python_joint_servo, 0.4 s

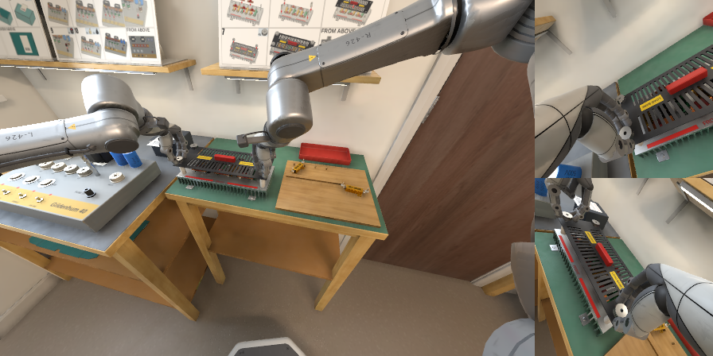R joints 121 52 -103 113 -99 55 -101, 547 -28 100, 0 0 -100, 97 24 0, 21, tips 16 33 134, 26 70 136, 7 70 135, -11 45 61. L joints 74 74 -62 126 66 -73 63, 631 235 101, -1 0 -100, -99 16 1, 21, tips 16 -33 134, 26 -70 135, 7 -71 135, -10 -45 60. Torso joints 564. Base. Head -5 41. Camera 140 -8 421, 75 -6 -65, -8 -100 0
right.servo_j([2.120, 0.899, -1.801, 1.972, -1.730, 0.956, -1.760])
right.gripper.move(0.021)
right.move_thumb(0.016, 0.033, 0.134)
right.move_index(0.026, 0.070, 0.136)
right.move_middle(0.007, 0.070, 0.135)
right.move_ring(-0.011, 0.045, 0.061)
left.servo_j([1.299, 1.295, -1.081, 2.193, 1.150, -1.273, 1.107])
left.gripper.move(0.021)
left.move_thumb(0.016, -0.033, 0.134)
left.move_index(0.026, -0.070, 0.135)
left.move_middle(0.007, -0.071, 0.135)
left.move_ring(-0.010, -0.045, 0.060)
torso.move(0.564)
base.move(0.000, 0.000, 0.000)
head.move(-0.082, 0.708)

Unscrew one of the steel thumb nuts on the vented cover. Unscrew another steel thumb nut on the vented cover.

right.servo_j([2.209, 0.627, -1.873, 1.771, -1.501, 1.420, -0.994])
right.gripper.move(0.030)
right.move_thumb(0.015, 0.029, 0.134)
right.move_index(0.026, 0.074, 0.136)
right.move_middle(0.007, 0.075, 0.135)
right.move_ring(-0.011, 0.045, 0.060)
left.servo_j([1.274, 1.306, -0.976, 1.959, 1.758, -1.061, -0.044])
left.gripper.move(0.026)
left.move_thumb(0.016, -0.031, 0.134)
left.move_index(0.026, -0.073, 0.135)
left.move_middle(0.007, -0.074, 0.135)
left.move_ring(-0.011, -0.046, 0.061)
base.move(0.000, 0.000, -0.001)
